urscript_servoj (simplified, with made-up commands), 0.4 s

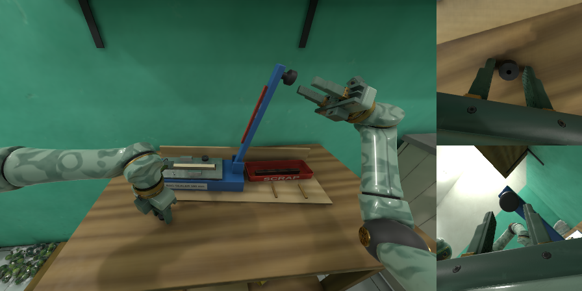R joints 63 20 6 81 -88 96 -39, 579 -216 352, 9 93 37, 82 14 -55, 40. L joints 106 45 -101 120 -121 96 17, 439 175 14, 0 -1 -100, -47 -88 1, 40. Torso joints 241. Base. Head 1 34. Camera 197 2 434, 83 2 -56, 2 -100 0
right: servoj([1.0990, 0.3574, 0.1104, 1.4134, -1.5356, 1.6785, -0.6881])
right: rq_move(163)
left: servoj([1.8449, 0.7920, -1.7689, 2.0942, -2.1167, 1.6828, 0.2963])
left: rq_move(163)
set_torso([0.241])
set_base([0.000, 0.000, 0.0000])
set_head([0.0196, 0.5955])

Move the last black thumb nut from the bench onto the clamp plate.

left: servoj([1.8488, 0.7911, -1.7685, 2.0917, -2.1123, 1.6851, 0.2862])
left: rq_move(255)
set_base([0.000, 0.000, -0.0002])
